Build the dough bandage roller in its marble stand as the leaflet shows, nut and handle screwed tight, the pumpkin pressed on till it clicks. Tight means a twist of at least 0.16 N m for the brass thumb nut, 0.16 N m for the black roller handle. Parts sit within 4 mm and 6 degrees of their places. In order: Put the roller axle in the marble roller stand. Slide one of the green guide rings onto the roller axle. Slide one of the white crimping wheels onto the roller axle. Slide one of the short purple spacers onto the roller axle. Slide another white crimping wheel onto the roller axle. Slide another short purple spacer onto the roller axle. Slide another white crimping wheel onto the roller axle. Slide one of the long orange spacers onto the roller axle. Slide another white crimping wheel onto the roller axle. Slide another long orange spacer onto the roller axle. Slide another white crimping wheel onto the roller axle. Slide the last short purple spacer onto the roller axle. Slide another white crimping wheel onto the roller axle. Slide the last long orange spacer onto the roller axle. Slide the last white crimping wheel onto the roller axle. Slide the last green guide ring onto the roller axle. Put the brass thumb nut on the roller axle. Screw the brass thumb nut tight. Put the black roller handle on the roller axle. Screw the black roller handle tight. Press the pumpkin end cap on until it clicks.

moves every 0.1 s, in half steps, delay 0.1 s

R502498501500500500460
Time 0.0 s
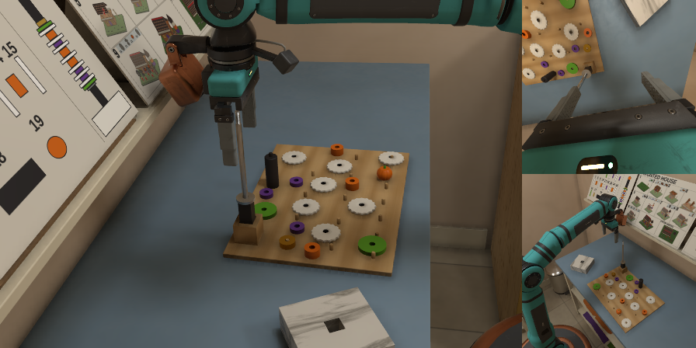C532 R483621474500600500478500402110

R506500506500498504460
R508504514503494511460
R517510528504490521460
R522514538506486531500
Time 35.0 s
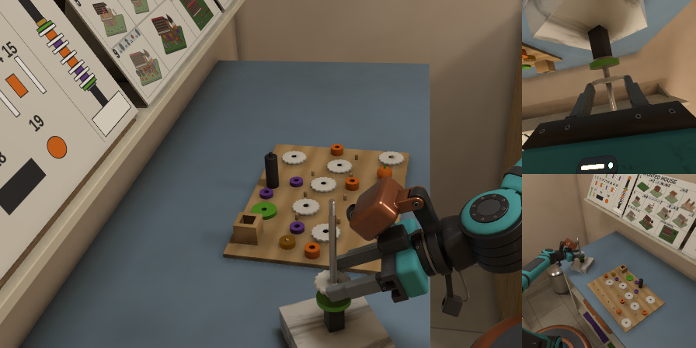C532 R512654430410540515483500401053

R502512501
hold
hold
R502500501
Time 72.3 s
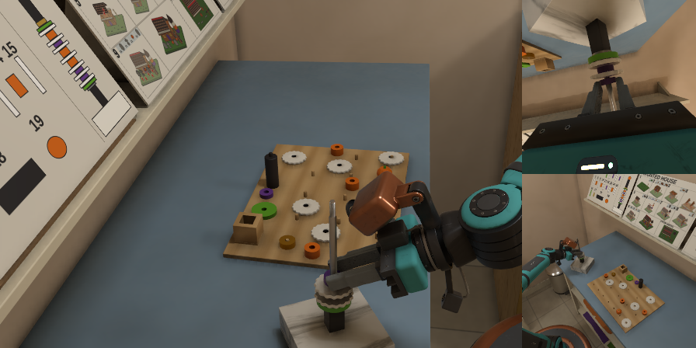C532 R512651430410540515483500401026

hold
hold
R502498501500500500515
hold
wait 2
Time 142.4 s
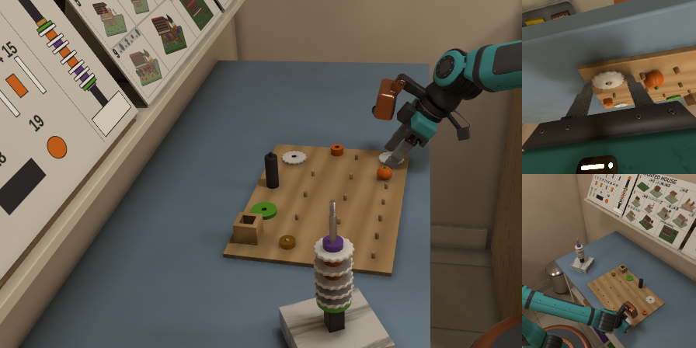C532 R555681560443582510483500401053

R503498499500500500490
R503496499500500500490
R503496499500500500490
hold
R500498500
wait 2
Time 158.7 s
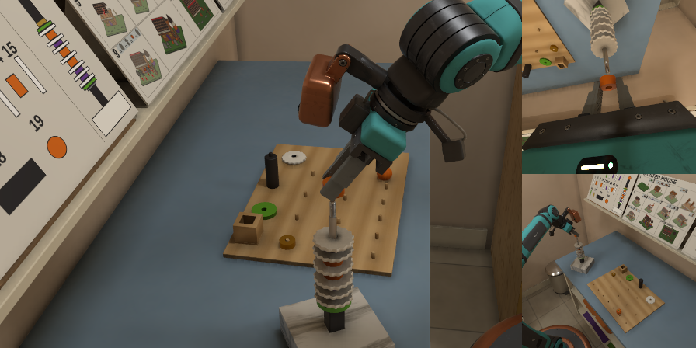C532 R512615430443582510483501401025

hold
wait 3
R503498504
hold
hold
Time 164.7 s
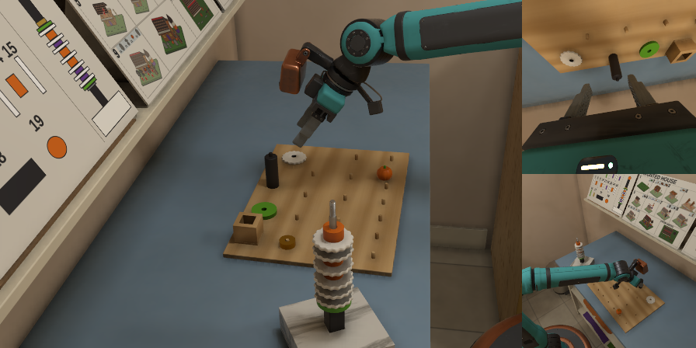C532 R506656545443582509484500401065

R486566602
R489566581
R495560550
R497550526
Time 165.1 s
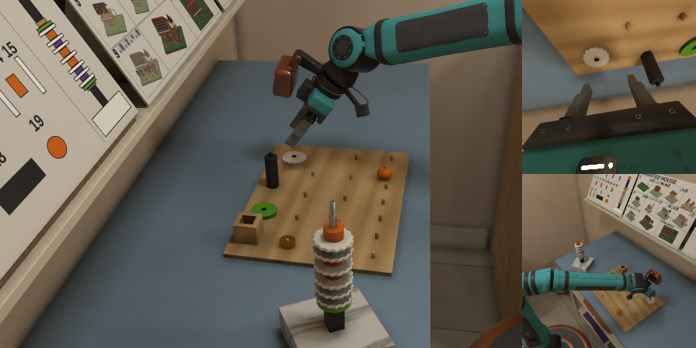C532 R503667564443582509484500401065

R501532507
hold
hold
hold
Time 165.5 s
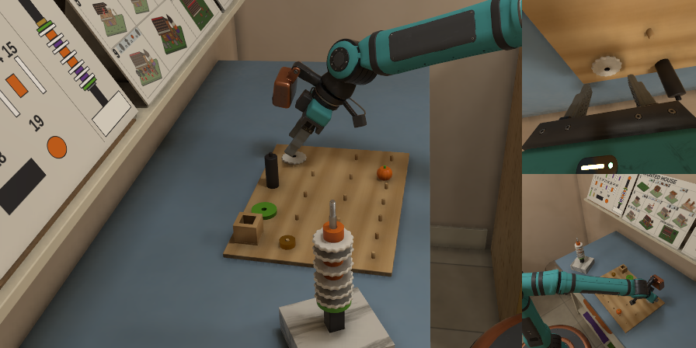C532 R503674567443582510483500401065

hold
hold
R499496497
R500496496
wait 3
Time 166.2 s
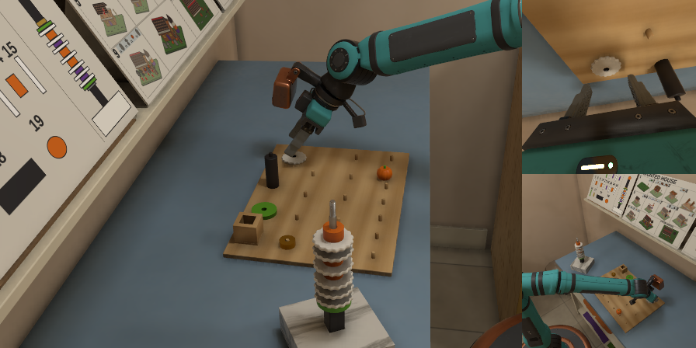C532 R503674567443582510483500401065

R501504498
R501512498
R501522498
R501528498
R501530498
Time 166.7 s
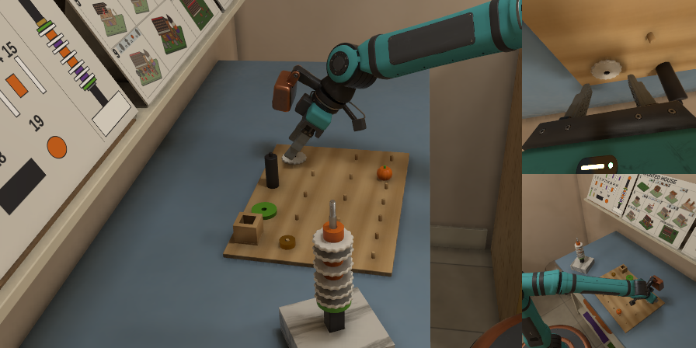C532 R503677567443582510483500401065

R501526498
R501516498
hold
hold
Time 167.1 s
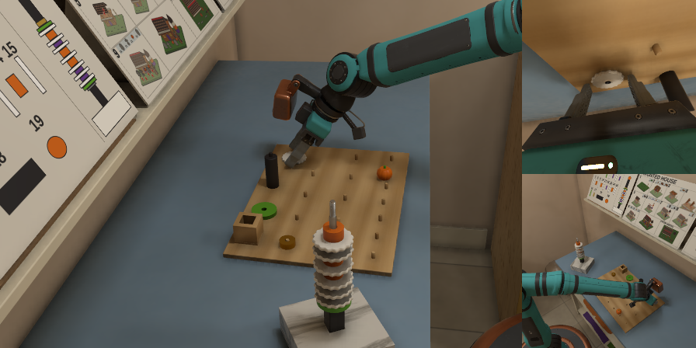C532 R503681567443582510483500401065

R501498498500500500460
R501498498498500499460
R501498498500500500460
R503498499500500500490
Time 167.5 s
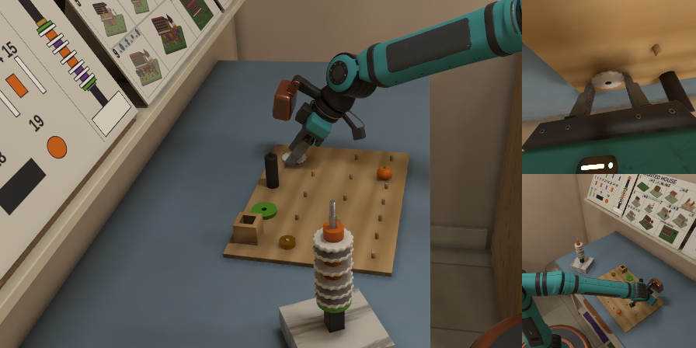C532 R503681567444582509483500401054

R503498499500500500490
R501498498500500500490
R501498498
hold
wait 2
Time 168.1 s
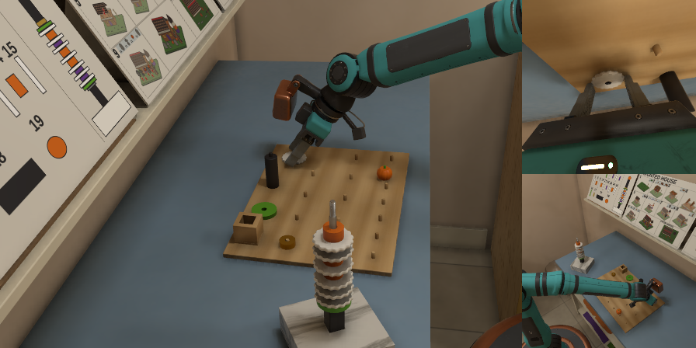C532 R503681567444582510483500401054

hold
R501476498
R501452494
R503424470
R506412439
R506412407
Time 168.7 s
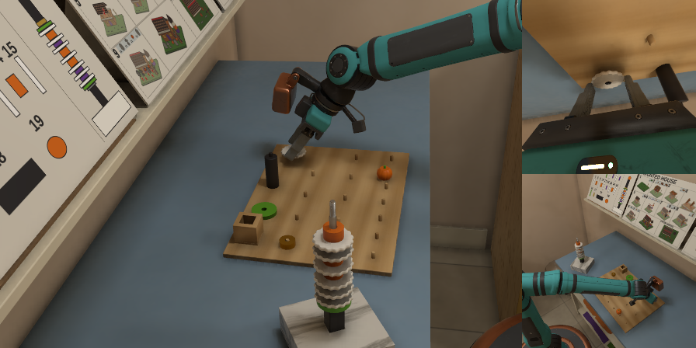C532 R503675566444582510483500401054

R507416389
R508424379
R508428374
R509430372
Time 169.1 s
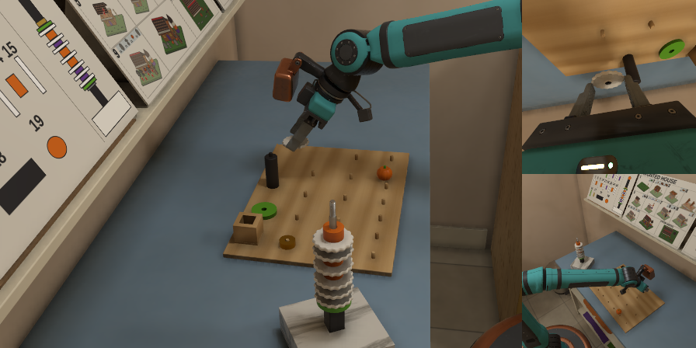C532 R504662549444582510483501401054

R509432372
R509434372
R509436372
R508434371
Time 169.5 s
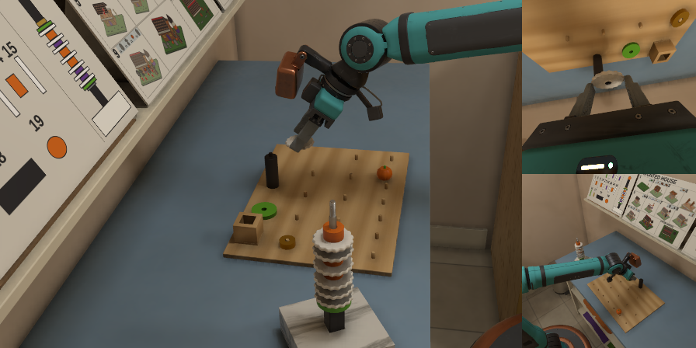C532 R505651528444582510483501401054

R508434371
R508434374
R509436372
R508434374
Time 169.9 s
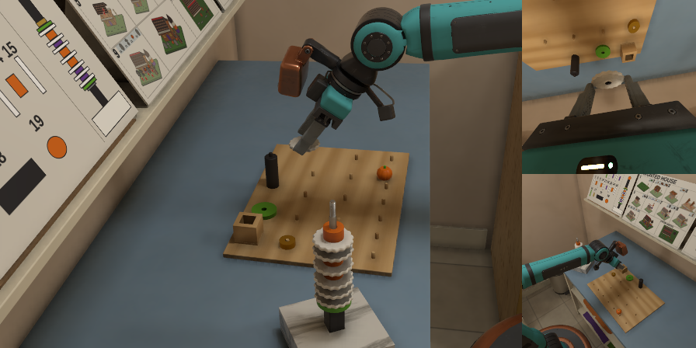C532 R507640507444582510483501401054

R508434371
R509436372
R508436371
R508440371
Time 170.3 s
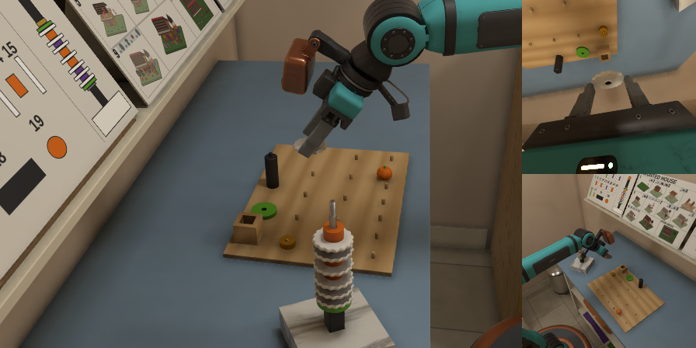C532 R508629486444582510483501401054

R509440370
R508446367
R509450365
R507460364
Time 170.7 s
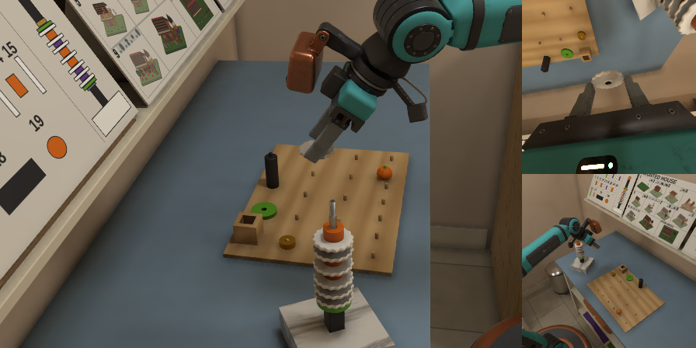C532 R510619465443582510483501401054

R509470365
R508484374
R507496389
R505504413
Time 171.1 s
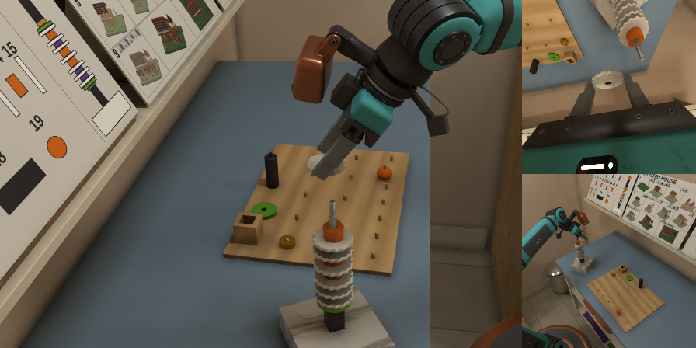C532 R511614443443582510483501401054

R506506437
R504506463
R503502483
hold
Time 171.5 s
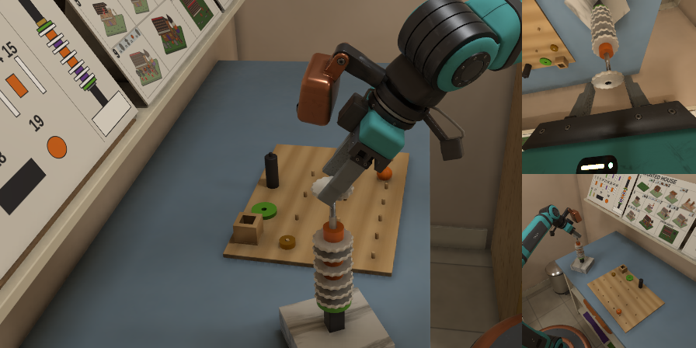C532 R512615430444582510483501401054

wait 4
R503498502
hold
hold
R503502502
R503508504
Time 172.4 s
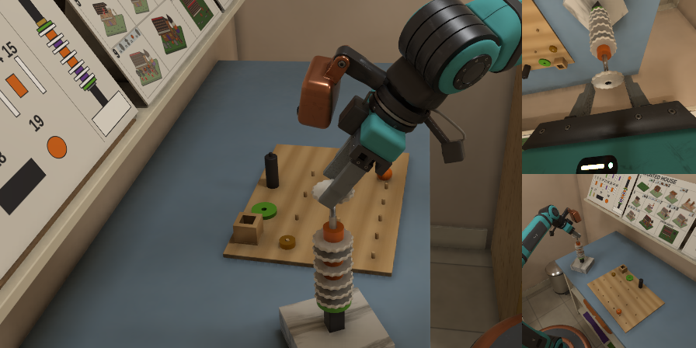C532 R512615430444582510483500401054

R503518504499500502500
R503524502
R503530499
R503530499
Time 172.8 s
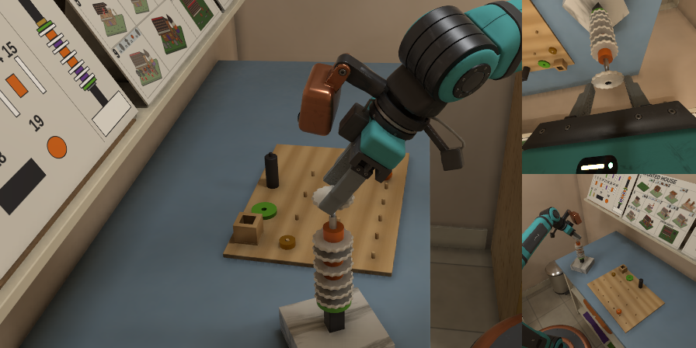C532 R512618430443582509483500401054

R502530501
R502530501
R503526502
R503522499
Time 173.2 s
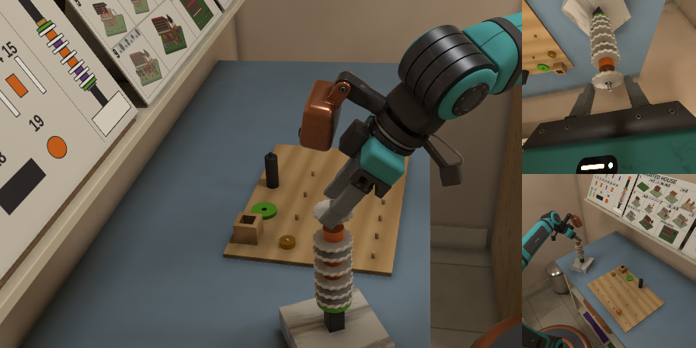C532 R512624430443582509483500401054

R503520499
R502518501
hold
hold
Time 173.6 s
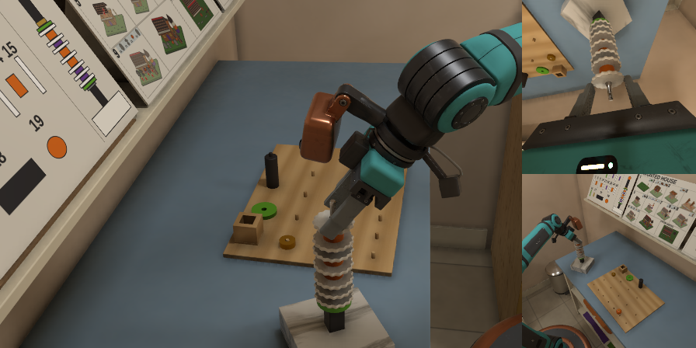C532 R512627430443582509483500401054

hold
hold
R503498499500500500515
hold
hold
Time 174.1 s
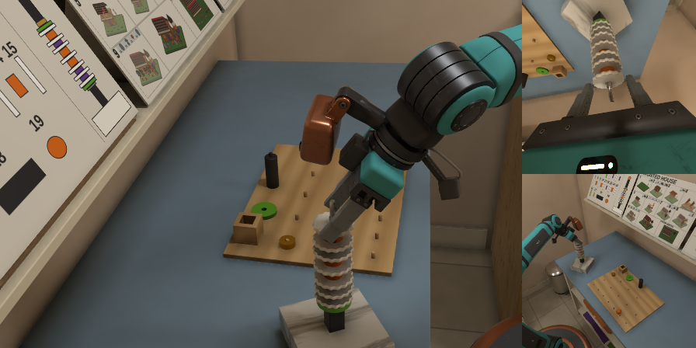C532 R512628430443582509483500401068

hold
R509488500
R520472497
R538446498
R554420502
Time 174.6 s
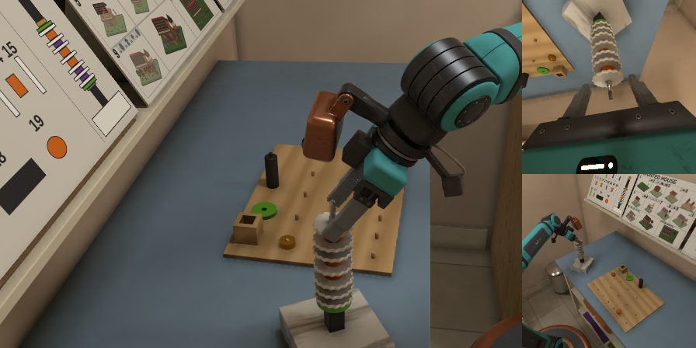C532 R513626430443582509483500401069

R551418528
R531440568
R500476603500500500492
R475510623
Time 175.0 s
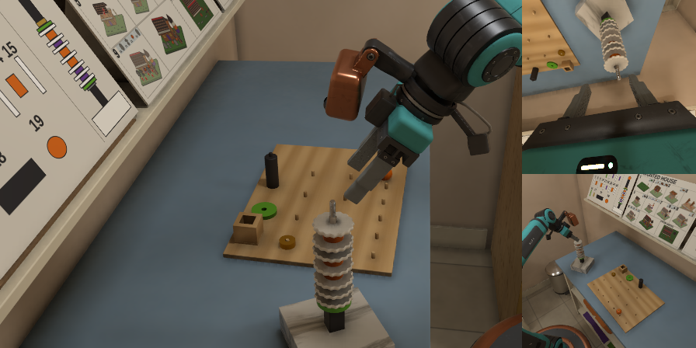C532 R520614436443582509484500401069

R459532626
R454546623
R453552621
R453558618
